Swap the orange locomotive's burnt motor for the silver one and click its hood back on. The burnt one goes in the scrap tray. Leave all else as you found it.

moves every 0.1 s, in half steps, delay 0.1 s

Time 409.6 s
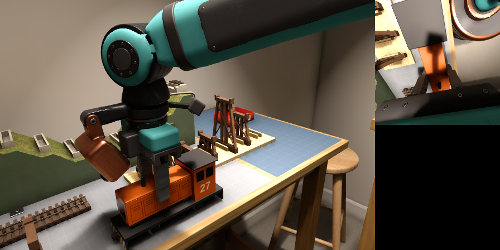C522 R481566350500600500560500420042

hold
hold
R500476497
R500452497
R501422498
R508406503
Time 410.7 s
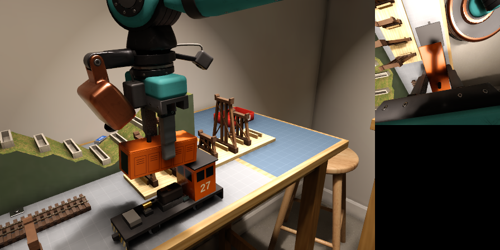C522 R488546355500600499560500420042

R615496580
R618498583
R618498585
R618500585
R618502583
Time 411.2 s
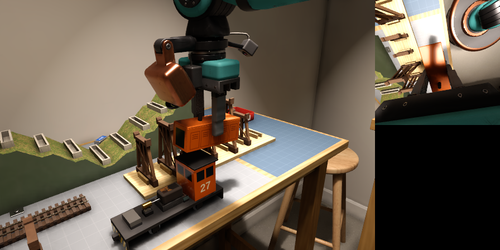C522 R511546371499600499560500420042

R610516577
R599534568
R570570550
R545600531
R520618513
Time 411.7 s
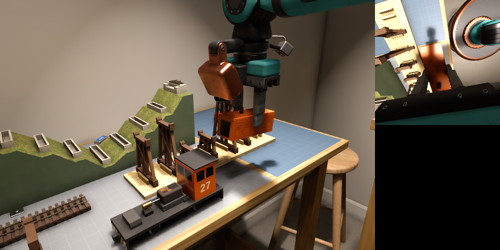C522 R530552385499600499560500420042

R509620504
R503602500
R501578498502500501500
R501550498
R501530498
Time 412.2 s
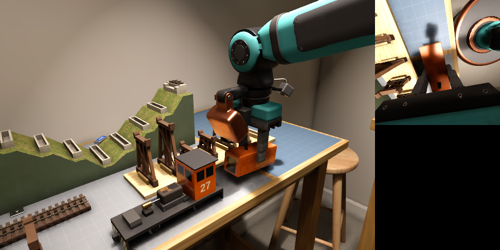C522 R532574386500600500560500420042

hold
hold
hold
hold
R501504498499500502522
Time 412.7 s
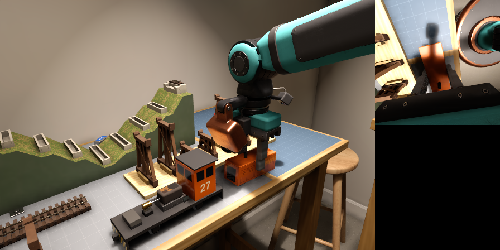C522 R532576386501600501560500420042

hold
hold
hold
R501496498
hold
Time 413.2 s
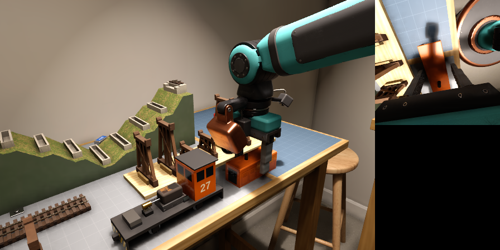C522 R532577386500600500560500420064

hold
R501474498
R500446497
R495408494
R487384488
R466374472
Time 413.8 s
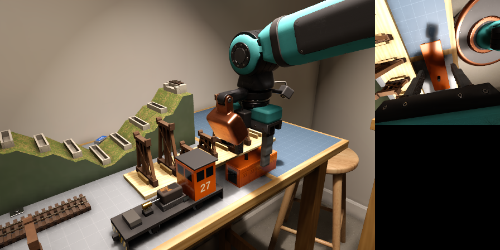C522 R531568386500600500560500420064

R442382457500500500495
R416408438
R399436425500500500493
R387464417
R382484410499502502494
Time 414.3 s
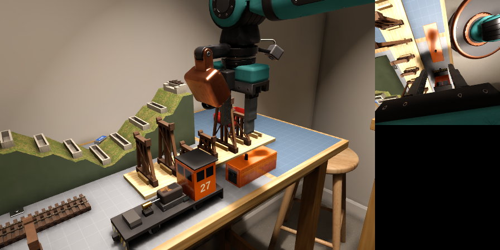C522 R517548376500600501560500420053

R379496411
R382500411499502502496
R391504418
R407508430
R435518450
